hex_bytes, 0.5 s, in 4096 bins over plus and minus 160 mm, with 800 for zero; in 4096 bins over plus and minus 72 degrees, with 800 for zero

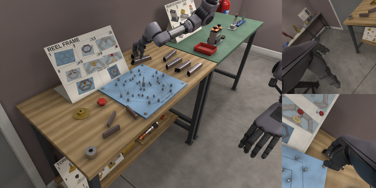R -10 609 1160, 0 100 0, -64 0 76, 22, tips 15 29 125, 22 66 125, 5 65 125, -11 40 66, -27 37 59. L 369 511 422, 0 100 0, 85 0 52, 96, tips 15 12 123, 26 -105 124, 5 -106 125, -16 -106 122, -40 -102 103. Base. Camera 1546, 0 62 79, 100 -1 0

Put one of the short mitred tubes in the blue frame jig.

4F0A6B8EC8018038AD9D37FF7DE7FF80481E803800820801800800800800800800800800800800800800000800800800800800800800800800800800800800800800800800800
